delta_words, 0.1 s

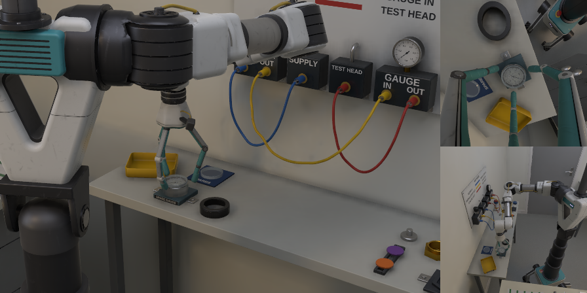R -107 793 1625, 0 100 0, -100 0 -2, 77, tips 0 -45 200, 38 22 199, -39 22 199. Base. Camera 841, 0 40 92, 100 0 0

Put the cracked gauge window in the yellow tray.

R right 0 tipaway 0 close 3t500503500i498499500m502499500 B500500500
